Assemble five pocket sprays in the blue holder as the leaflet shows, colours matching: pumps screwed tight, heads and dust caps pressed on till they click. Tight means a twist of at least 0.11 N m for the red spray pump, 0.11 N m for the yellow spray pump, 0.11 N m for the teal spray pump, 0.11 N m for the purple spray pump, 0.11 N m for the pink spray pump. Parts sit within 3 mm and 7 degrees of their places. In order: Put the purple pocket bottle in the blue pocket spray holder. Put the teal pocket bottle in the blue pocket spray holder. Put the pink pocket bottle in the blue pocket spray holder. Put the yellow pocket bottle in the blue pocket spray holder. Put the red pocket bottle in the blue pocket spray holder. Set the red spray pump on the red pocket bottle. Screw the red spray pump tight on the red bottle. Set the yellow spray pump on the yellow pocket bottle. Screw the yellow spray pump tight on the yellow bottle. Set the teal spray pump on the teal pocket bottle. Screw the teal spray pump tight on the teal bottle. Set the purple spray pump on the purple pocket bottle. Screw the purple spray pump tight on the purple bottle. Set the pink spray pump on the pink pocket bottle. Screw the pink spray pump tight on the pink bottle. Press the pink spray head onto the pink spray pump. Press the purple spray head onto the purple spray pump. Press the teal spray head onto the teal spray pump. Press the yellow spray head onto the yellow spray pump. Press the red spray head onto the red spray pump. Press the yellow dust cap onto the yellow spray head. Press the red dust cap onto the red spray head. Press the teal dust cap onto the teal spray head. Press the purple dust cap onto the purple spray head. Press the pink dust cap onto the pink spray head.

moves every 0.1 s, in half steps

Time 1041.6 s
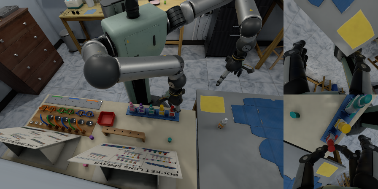C553 R528676351498600504457495590013t500485644i523579644m500516646r477578645e468570321 L615670392501600499414500448126t500576645i523426647m500426647r477426647e622580463

Rt500529484i500499501m500456470
hold
R496504500
R496496500
R497492501
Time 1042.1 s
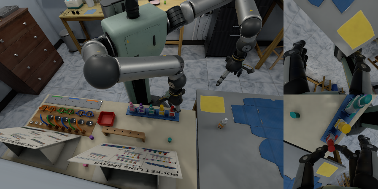C553 R528676351498600504457495590013t500485644i523578645m500515646r477578645e468570320 L615671392501600499414500448126t500576645i523426647m500426647r477426647e622580463

R497490501
hold
hold
hold
